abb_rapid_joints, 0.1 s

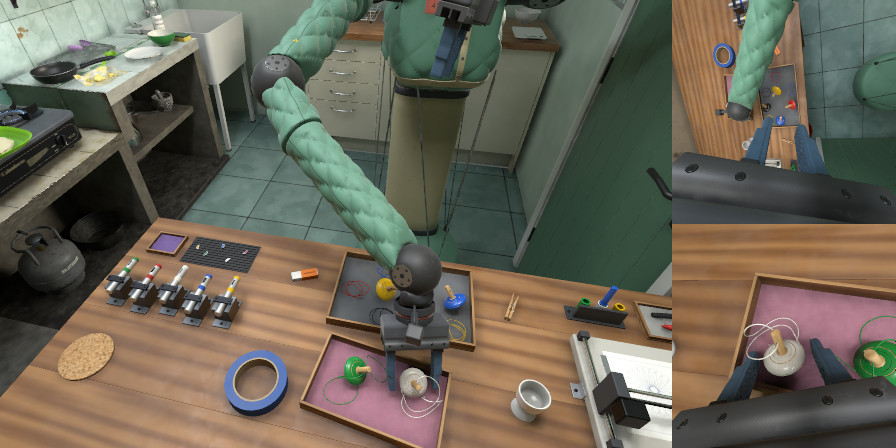R joints 77 20 -99 64 -120 48 47, 1047 -54 27, 50 10 -86, 20 -98 0, 66. L joints 131 22 -120 109 116 -55 139, 717 -62 459, 18 -19 -96, -88 40 -25, 30. Torso joints 810. Camera 1385 -135 692, -74 -12 -67, -16 99 -1
T_ROB_R: MoveAbsJ [76.6,19.8,-99.3,64.1,-119.6,48.2,47.1], vmax, fine, tool0;
T_ROB_R: g_MoveTo 66.4;
T_ROB_L: MoveAbsJ [130.7,22.1,-119.7,108.5,115.6,-55.5,139.0], vmax, fine, tool0;
T_ROB_L: g_MoveTo 30.0;
Set_torso [810.4];

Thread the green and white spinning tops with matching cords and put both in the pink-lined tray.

T_ROB_R: MoveAbsJ [77.3,20.6,-99.1,65.8,-119.7,49.2,47.7], vmax, fine, tool0;
